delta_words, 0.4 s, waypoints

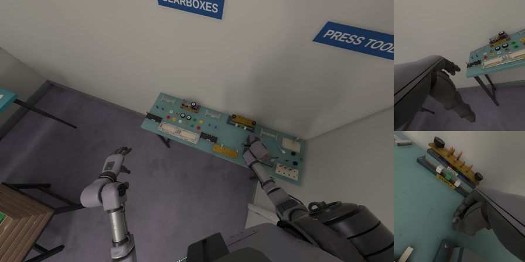R 363 918 273, 0 100 0, 36 0 93, 11, tips 15 31 125, 21 56 125, 5 56 125, -11 40 61, -27 38 55. L -354 701 107, 1 97 23, 10 23 -97, 96, tips 15 12 123, 26 -105 124, 5 -106 125, -16 -106 122, -40 -102 103. Base. Camera 933, 0 93 36, 100 0 0

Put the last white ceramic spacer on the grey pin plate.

R right 1 up 16 tipaway 0 close 11t501514496i500494498m500494497r500501496l500501497 L right 0 B500500500
